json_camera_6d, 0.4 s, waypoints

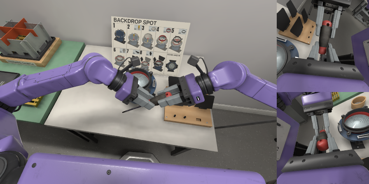R 82 23 450, -86 34 37, 6 -66 75, 32. L 40 35 463, 78 51 37, -7 66 -75, 29. Base. Head 4 59. Camera 1415, 0 -52 -86
{"right": {"position": [0.082, 0.023, 0.450], "rotation": [-0.499, -0.669, -0.551, 0.063, -0.662, 0.747], "gripper": 0.032}, "left": {"position": [0.040, 0.035, 0.463], "rotation": [0.621, -0.559, -0.550, -0.073, 0.657, -0.750], "gripper": 0.029}, "base": [0.000, 0.000, 0.000], "head": [0.078, 1.029]}

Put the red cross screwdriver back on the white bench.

{"right": {"position": [0.082, 0.023, 0.449], "rotation": [-0.500, -0.672, -0.546, 0.072, -0.661, 0.747], "gripper": 0.056}, "left": {"position": [0.040, 0.035, 0.463], "rotation": [0.621, -0.558, -0.551, -0.070, 0.660, -0.748], "gripper": 0.019}, "base": [0.000, 0.000, 0.000], "head": [0.079, 1.028]}
